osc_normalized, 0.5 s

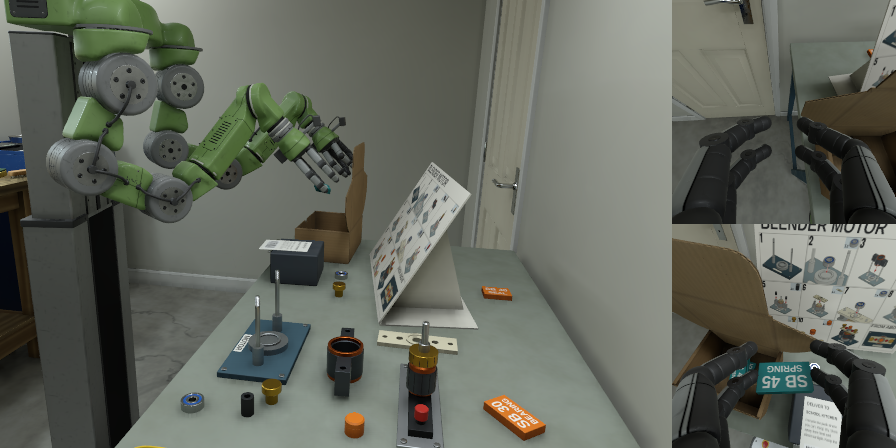R 484 24 223, 69 6 -72, 9 -100 1, 58, tips 18 -37 147, 18 37 146, -18 38 147, -18 -38 146. L 557 341 205, 67 -17 -72, -25 -97 0, 27, tips 18 21 147, 18 -22 147, -18 -22 147, -18 21 146. Base. Camera 474 -1178 432, 3 97 -26, 100 -2 3

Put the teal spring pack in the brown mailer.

[-0.017, 0.588, -0.412, 0.005, -0.005, 0.019, 0.08, 0.000, 0.000, 0.000, 0.000, 0.000, 0.000, 0.000, -0.006, -0.003, 0.000, 0.000, 0.000, 0.000, 0.000, 0.000, 0.000, 0.000, 0.000, 0.56, 0.000, 0.000, 0.000, 0.000, 0.000, 0.000, 0.000, 0.000, 0.000, 0.000, 0.000, 0.000, 0.000, 0.000, 0.000]
